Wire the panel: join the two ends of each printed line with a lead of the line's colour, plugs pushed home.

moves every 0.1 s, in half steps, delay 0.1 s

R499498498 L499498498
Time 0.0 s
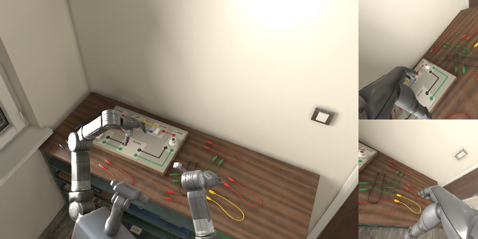C548 R532818440500600500570500572096t515488623i521606624m504606625r487607622l472604602e529822366 L450815508500600500430500428096t515512623i521394624m504394625r487393622l472396602e381823506

Lm500502500
Li498500500m500519499r500511501l500502501
Li496500500m500544485r500542494l502524507
Li495500500m502555462r502563467l506554496
Lm502541456r503551448l507561468
Li498500500m502517469r502523457l505538455
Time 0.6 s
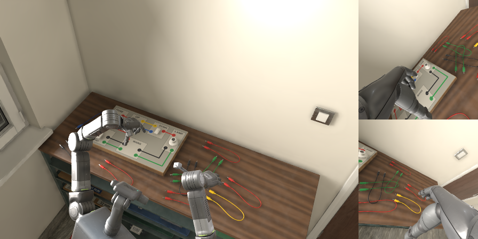C548 R532818440500600500570500572096t515488623i521606624m504606625r487607622l472604602e530822366 L450815508500600500430500428073t515512623i516395624m505453591r489457591l477451597e381823506

Ll501511465
Lm500501494l500500486
Lm500500496r500500498l500499494
Rm500498500 Lr500500498
Ri498500500m500481499r500489501l500498501 Lr500500498
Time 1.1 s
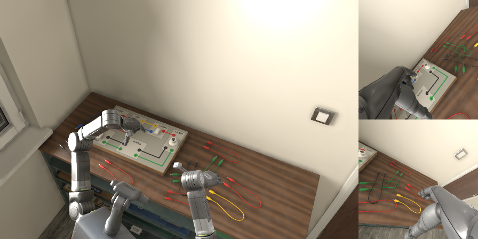C548 R532818440500600500570500572096t515488623i521606624m504606625r487607622l472604602e529822366 L450815508500600500430500428072t515512623i515394624m506456575r490461569l478461561e381823506

Ri496500500m500456485r500458494l502476507 Lr500500498
Ri495500500m502445462r502437467l506446496
Rm502459456r503450448l507439468 Lr500500498
Ri498500500m502483469r502477457l505462455 Lr500499499
Rl501489465 Lr500499499
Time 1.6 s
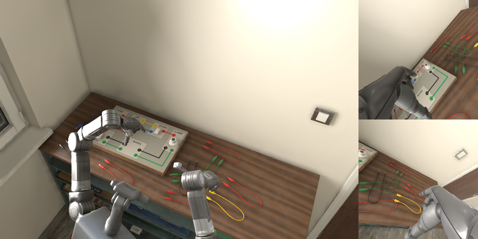C548 R532818440500600500570500572071t515488623i516604624m506544581r490540575l479538577e529822366 L450815508500600500430500428072t515512623i515394624m506456575r490460567l478461560e381823506

Rm500499494l500500486
Rm500500496r500500498l500502495
Rm500500497r500500498l500501497
R496498500503500501500r500500498
R493500504504500504500r500500498
